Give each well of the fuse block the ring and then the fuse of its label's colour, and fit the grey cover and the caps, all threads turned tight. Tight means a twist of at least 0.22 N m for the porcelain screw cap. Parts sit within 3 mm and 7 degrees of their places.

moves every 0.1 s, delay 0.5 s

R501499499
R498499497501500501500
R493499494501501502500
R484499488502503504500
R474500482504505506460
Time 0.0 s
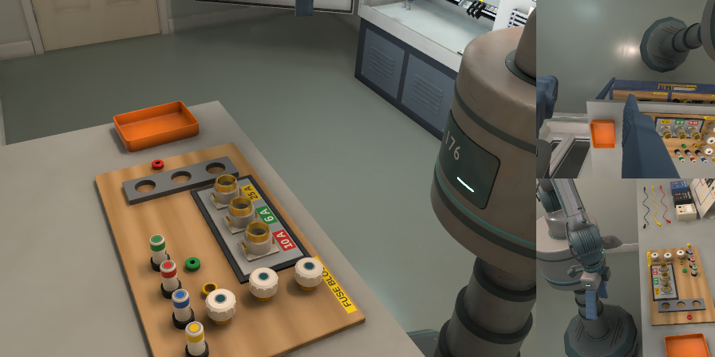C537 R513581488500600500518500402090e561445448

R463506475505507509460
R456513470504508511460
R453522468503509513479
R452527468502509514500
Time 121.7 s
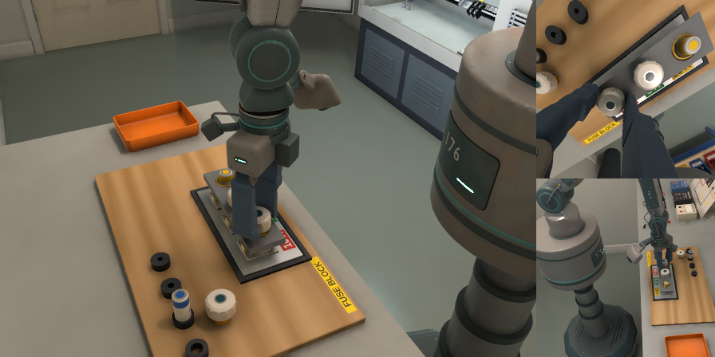C537 R495624395500600500548500588043e523469400

R505499491500555500500
R504499491500556500500
R502499490500557500500
R500499490499557500500
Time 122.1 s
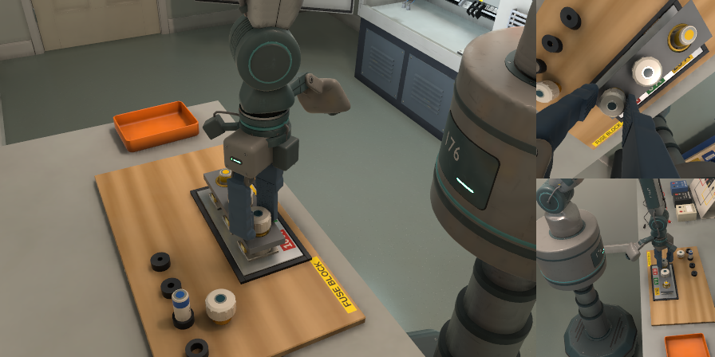C537 R495624394500600500563500578043e523469399

R498499490499556501500
R496499491499556501500
R494499492499556501500
R493499494499556501500
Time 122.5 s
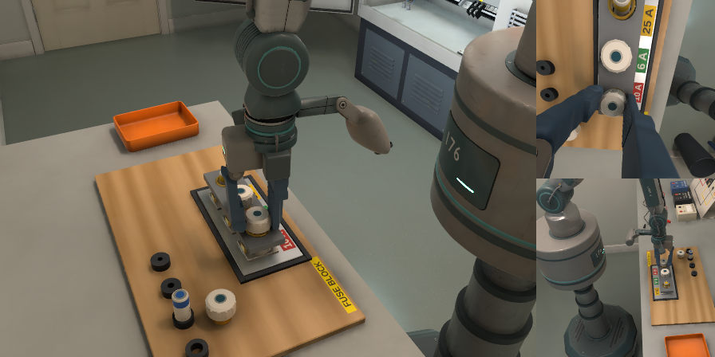C537 R497624391500600501599500513036e524468396

R491499496499556502500
R491499498500556502500
R490499500500557502500
R490499502500557502500
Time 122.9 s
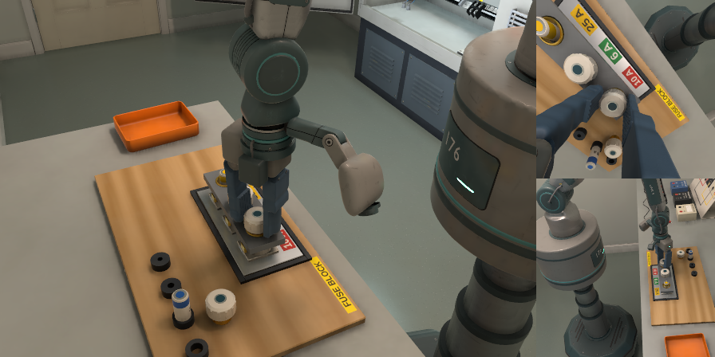C537 R496624387501600501578500437036e524469394

R491499504501556501500
R492499506501556501500
R493499507501556501500
R495499509502556501500
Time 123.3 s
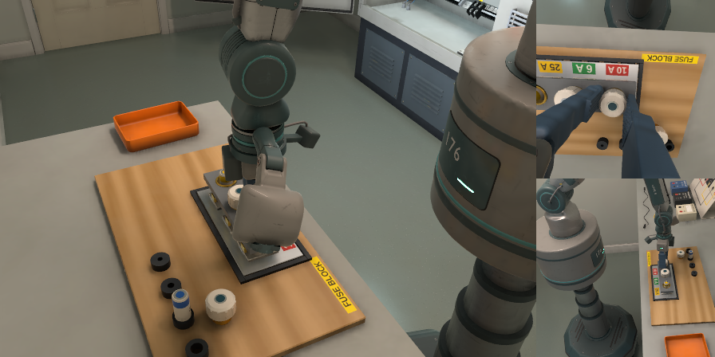C537 R493624385501600500508500400036e523470393

R496499510502556501500
R498499510501556500500
R501499511501556500500
R502499510501554500500
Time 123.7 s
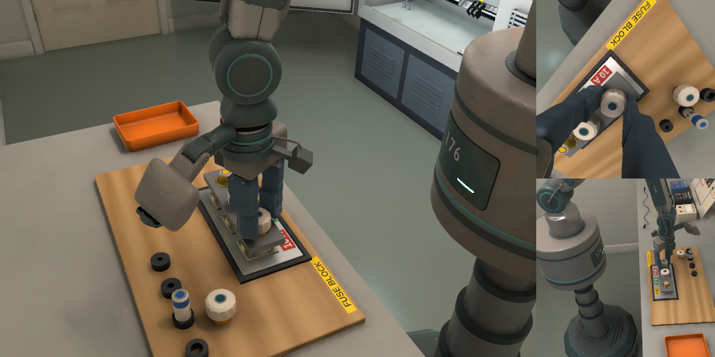C537 R489624386501600499433500426036e522471395

R503499508501545500500
R503499506501532499510
R502499505501517499507
R500499503501504500500
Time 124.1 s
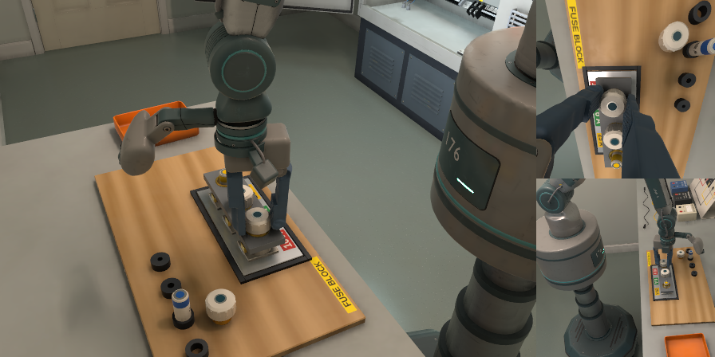C537 R488624389500600499400500498036e522471397

R498499501501488500500
R498499497501473500500
R498499493500459500500
R499499491500449500500
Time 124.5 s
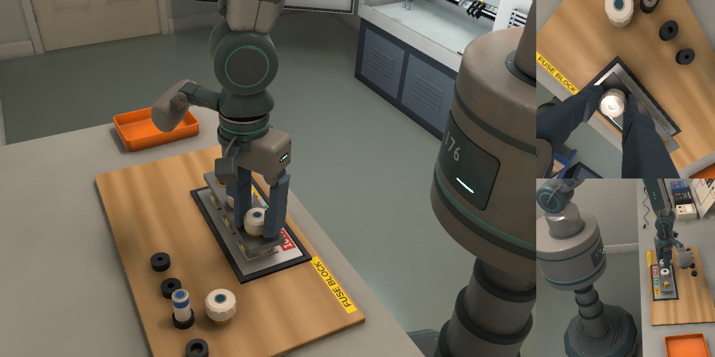C537 R488624392500600499419500558036e522471399

R501498491500444500500
R502498490500443500500
R504498490500444500500
R506499491499444500500
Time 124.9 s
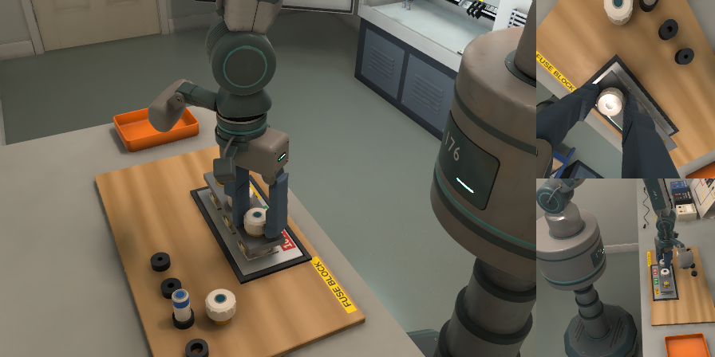C537 R487624392500600500412500548043e521471399

R508499493499444499500
R509499495500444499500
R510499496500443500500
R511499498499443500500
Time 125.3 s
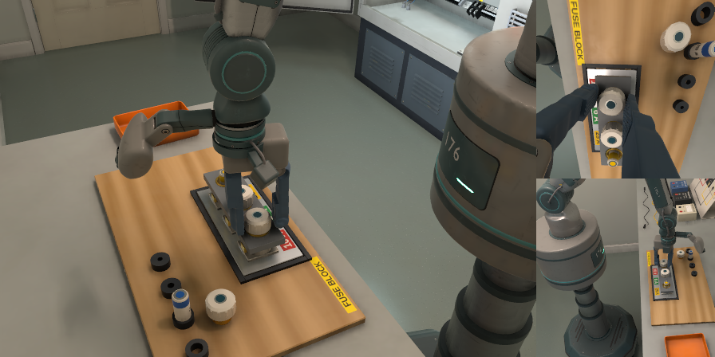C537 R487624388500600501404500474043e522471396

R511499500499444500500
R511499502500444499500
R510499504500444499500
R509499506500443500500
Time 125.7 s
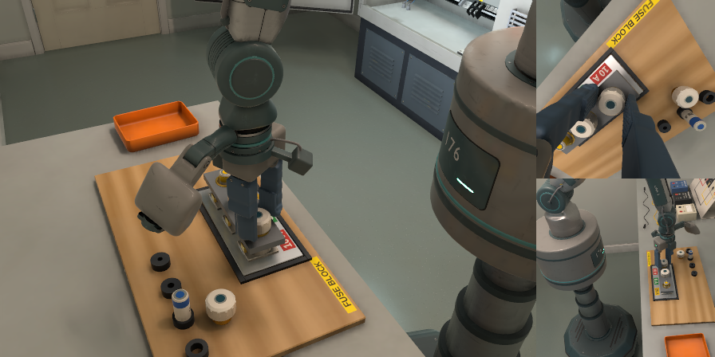C537 R490624385500600501452501412043e523471393

R508499508500443500500
R507498509500444500500
R505498510500444499500
R503499511500444499500
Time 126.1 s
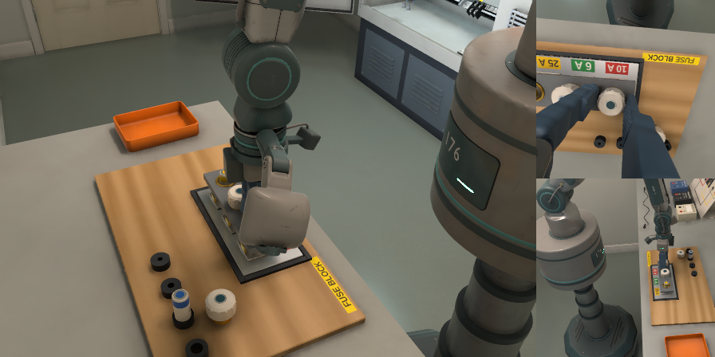C537 R494624385500600500531500405043e524470393

R500499511500443500500
R499499510500443500500
R496499509500443500500
R495499508501446500500
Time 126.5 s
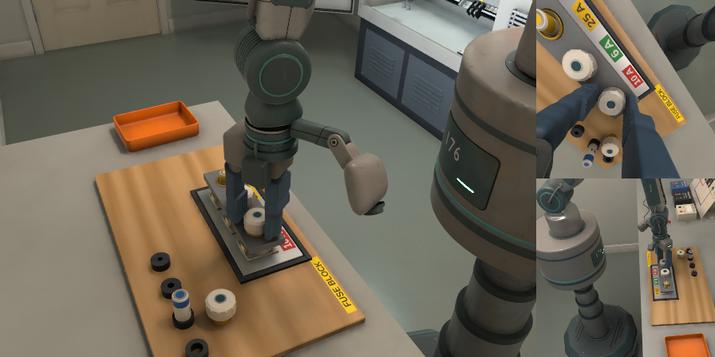C537 R497624387499600500590500457043e524469394

R495499507501456500500
R497499504500468500500
R499499502500483501500
R500499501500494501500
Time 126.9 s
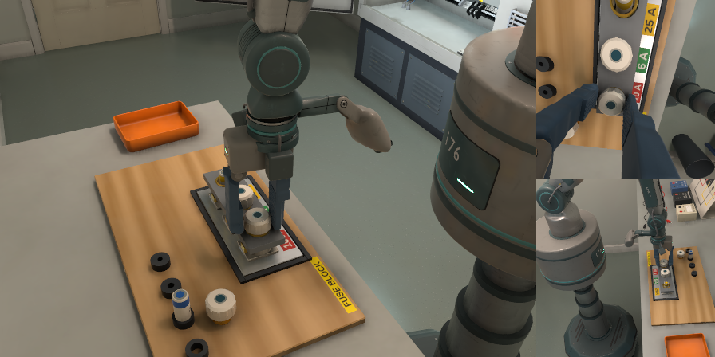C537 R497624392500600499593500536043e524469398

hold
hold
R501499499500500500483
R500499498500502500500
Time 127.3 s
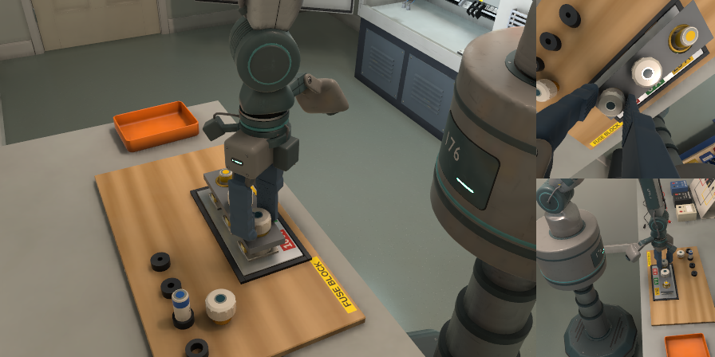C537 R495624394501600500553500585043e523469400

R502499497500513500500
R504499497500526500500
R505499495500541500500
R506499493500552500500
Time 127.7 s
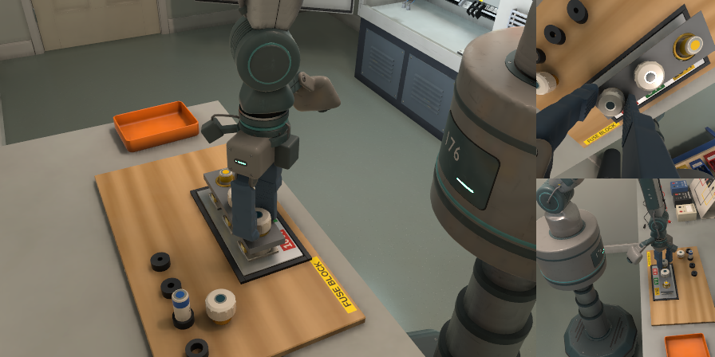C537 R495624395500600500548500588043e523469400

R505499492500558500500
R503499491500559500500
R501499490499559500500
R499499490499558500500
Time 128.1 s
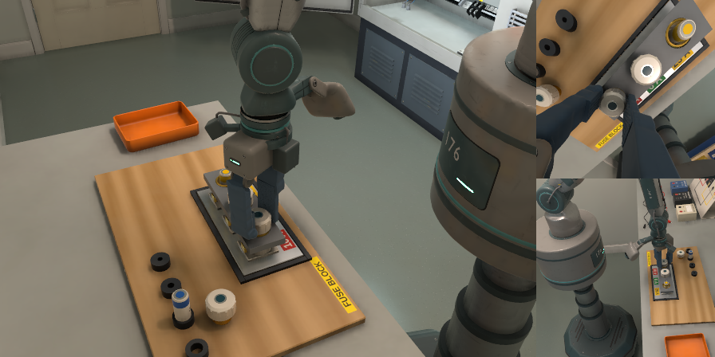C537 R495624393500600500568500574037e523469399

R497499491499558501500
R495499492499558501500
R494499493499558501500
R492499495499558501500
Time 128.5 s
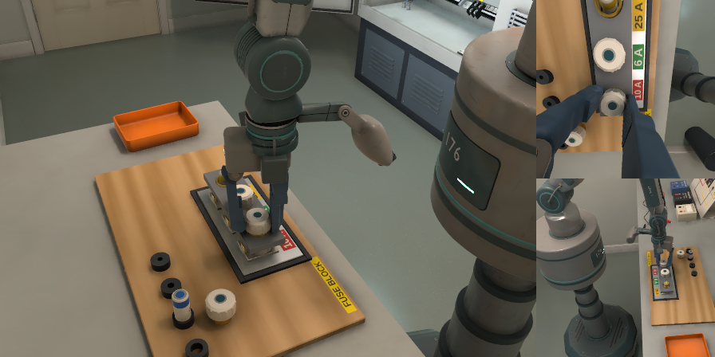C537 R497624390500600501600500500036e524469396

R491499497500558502500
R491499498500558502500
R491499501500558502500
R491499503501558501500
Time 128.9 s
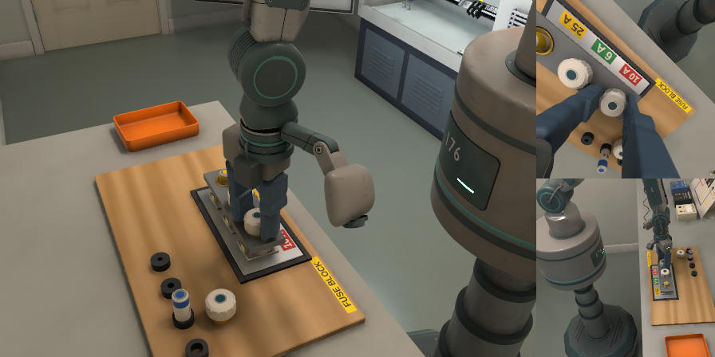C537 R495625387501600501567500426036e524470394

R492499505501558501500
R493499506501558501500
R494499508501557501500
R496499508502556500500
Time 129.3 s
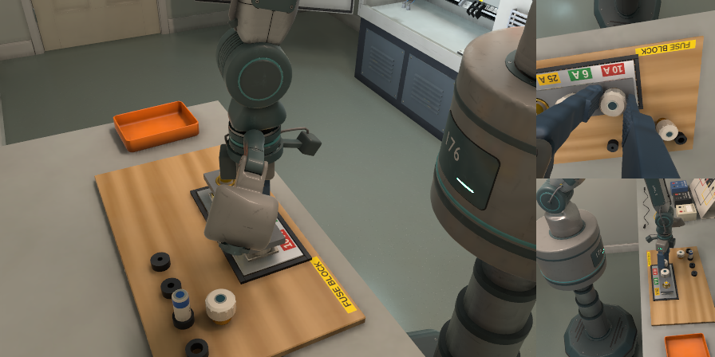C537 R492625385501600500490500401037e523471393

R498499509502552500500
R499499508501546500500
R501499507501538500500
R501499505501531500500
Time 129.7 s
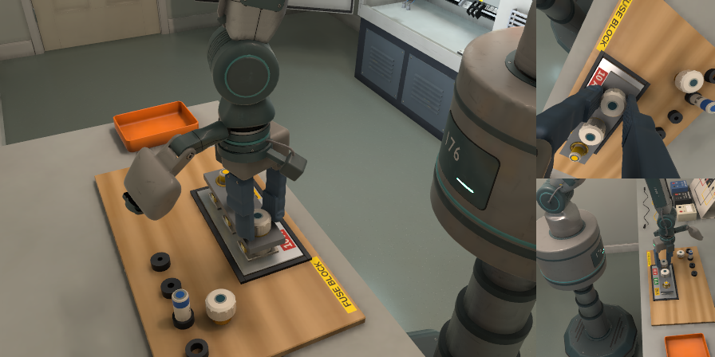C537 R489625387500600499419500441037e522472395

R501499504501525500500
R501499503501519500500
R501499502500511500500
R501499502500505500500
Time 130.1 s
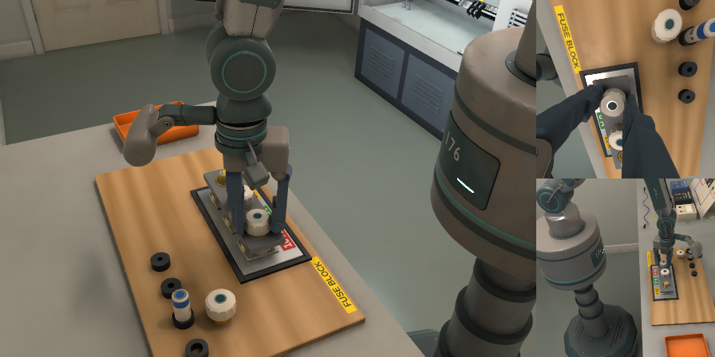C537 R488625390500600499401500515037e521472398

hold
hold
R501499502500506500500
R501499503500511500500
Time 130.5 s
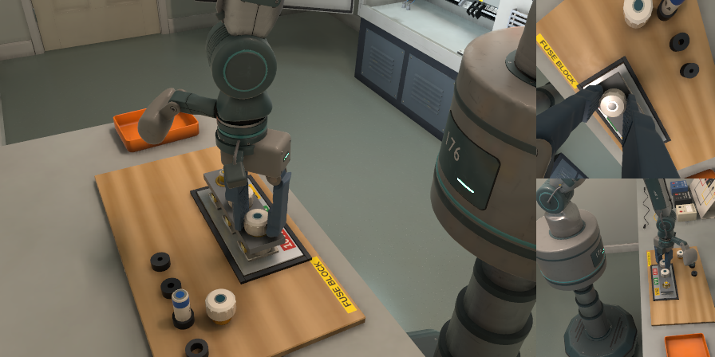C537 R488625391500600500408500540036e521472398

hold
R501499502500504501500
hold
hold
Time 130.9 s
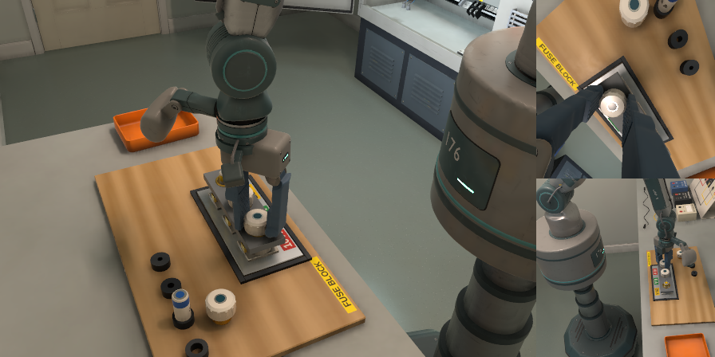C537 R488625392500600500409500542036e521472398

R500499503500501501510
R499499503
hold
R500499502500501500500
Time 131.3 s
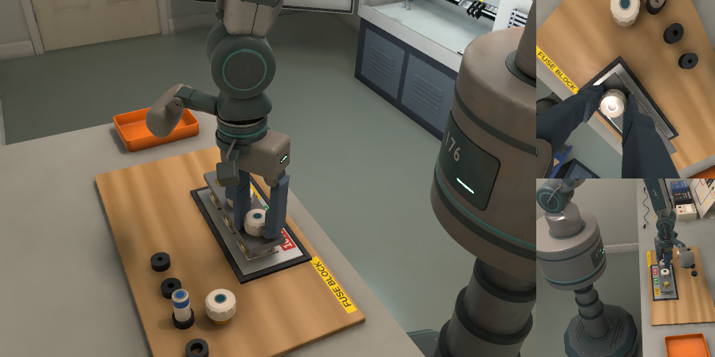C537 R488625392500600500413501550036e521472398

hold
hold
hold
hold
R501494501
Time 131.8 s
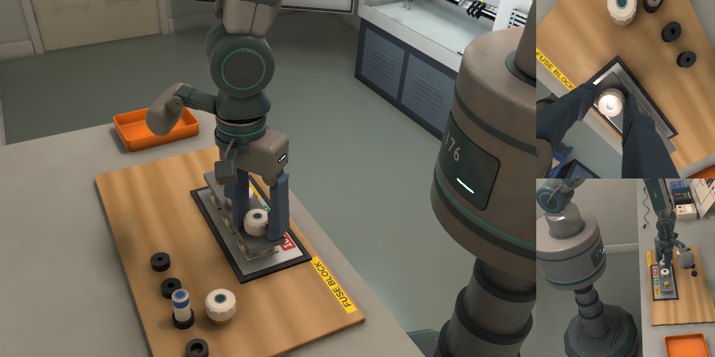C537 R487625392500600500414500551046e521472399

R501488500
R501483500500499500500
R501481498500497500500
R500482495500489500500
R500487490500480500504
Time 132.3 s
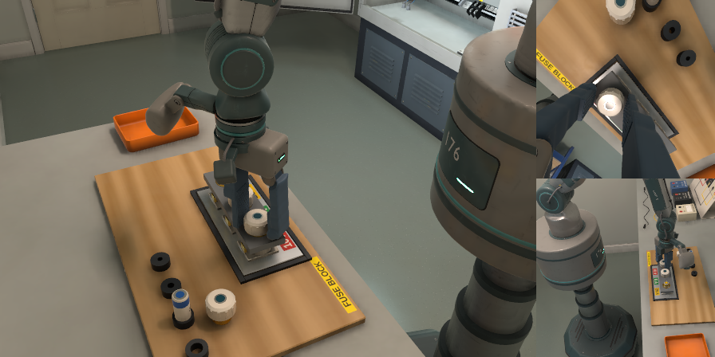C537 R487625393500600500414500551046e521472399

R499493484500469500500
R499497479500460500500
R498499476500454500500
R499500476500451500500
